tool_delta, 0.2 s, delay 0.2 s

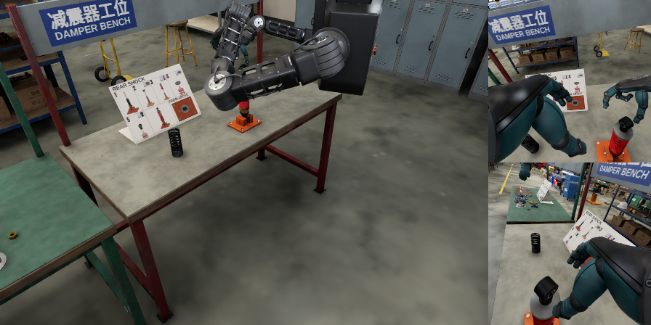R -49 608 1616, 1 93 -38, -99 -3 -11, 78, tips 15 1 125, 24 94 125, 7 93 126, -10 40 66. L -83 471 1447, 17 92 36, 89 2 -46, 76, tips 15 -1 124, 24 -92 125, 7 -93 125, -10 -40 66. Base. Camera 1748, -1 60 80, 100 3 0

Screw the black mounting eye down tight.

R505529503507462479500t500499499i501500500m500499499r500500500 L500500500500500500501t500500500m500499500r500500500 B500500500
